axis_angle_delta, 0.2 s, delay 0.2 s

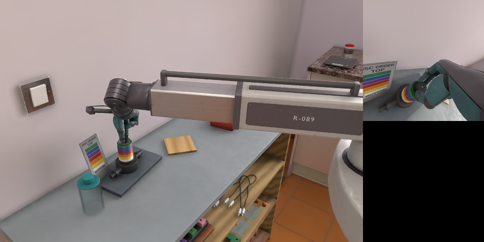R 778 -38 1006, 1 1 -100, 38 -92 0, 21, tips 16 29 121, 24 64 123, 6 66 124, -8 28 68, -16 31 58. Base. Camera 327 713 1535, 27 -83 -48, -95 -31 -1

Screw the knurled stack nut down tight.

position: 0.0 0.0 0.1; rotation: 0.00 0.01 -1.00 42.6; gripper: 0.7; thumb: -0.1 0.2 -0.1; index: 0.0 -0.2 0.0; middle: 0.0 -0.2 -0.1; ring: 0.0 0.0 -0.1; little: 0.0 0.0 0.0
base: 0.0 0.0 0.0
